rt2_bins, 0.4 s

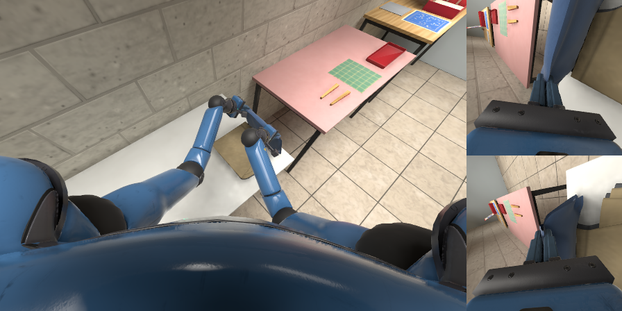R 568 -158 197, 55 -57 -62, -43 44 -79, 7. L 725 -7 198, 55 -56 -62, -43 45 -78, 7. Base. Head 5 62. Camera 95 5 845, 47 4 -88, 9 -100 0

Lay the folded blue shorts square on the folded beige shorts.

0 112 145 121 124 125 129 239 112 145 121 125 124 127 242 128 128 128 128 128
